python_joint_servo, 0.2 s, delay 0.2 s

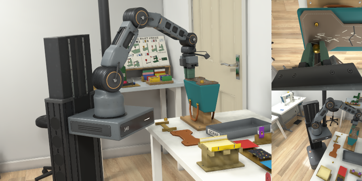R joints -67 27 90 0 62 -169, 251 454 239, 0 1 -100, 83 -56 0, 18. Torso joints 502. Base. Camera 1114 -1377 543, -54 82 -18, 84 54 -6
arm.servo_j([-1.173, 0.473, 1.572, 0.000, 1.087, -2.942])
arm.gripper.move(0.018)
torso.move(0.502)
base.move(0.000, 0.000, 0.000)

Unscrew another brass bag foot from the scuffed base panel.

arm.servo_j([-1.174, 0.474, 1.570, -0.008, 1.093, -2.969])
arm.gripper.move(0.033)
